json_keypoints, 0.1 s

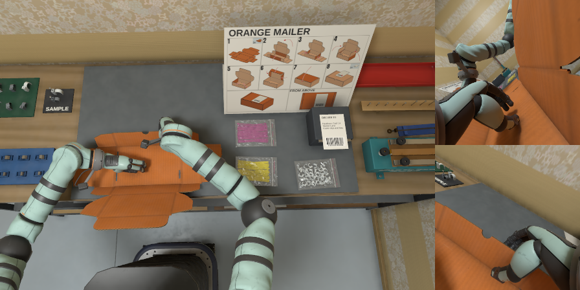R 570 -35 851, -16 33 -93, 99 1 -17, 43, tips 13 11 104, 18 67 105, 3 68 105. L 464 42 830, -6 -47 -88, -6 88 -47, 18, tips 13 -25 104, 18 -55 105, 4 -56 105. Base. Camera 256 -208 1808, 28 0 -96, -2 -100 0
{"right": {"points": [589.5, -73.8, 962.7, 538.9, -35.0, 856.2, 601.5, -34.1, 845.7], "thumb": [12.9, 11.2, 104.2], "index": [18.2, 67.0, 105.1], "middle": [3.4, 67.6, 104.9]}, "left": {"points": [471.7, 97.9, 935.2, 462.8, 58.2, 820.8, 465.0, 24.9, 838.4], "thumb": [13.0, -25.0, 103.7], "index": [17.7, -54.9, 104.8], "middle": [3.6, -55.7, 105.3]}, "base": [0.0, 0.0, 0.000]}

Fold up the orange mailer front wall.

{"right": {"points": [590.9, -72.8, 962.2, 540.1, -34.3, 855.7, 602.7, -33.4, 845.1], "thumb": [13.2, 11.2, 104.0], "index": [18.2, 66.4, 105.3], "middle": [3.4, 67.8, 104.7]}, "left": {"points": [472.1, 99.6, 927.1, 462.5, 73.1, 805.7, 466.2, 14.2, 836.7], "thumb": [6.8, 3.3, 104.0], "index": [17.7, -55.1, 104.8], "middle": [3.6, -55.5, 104.7]}}
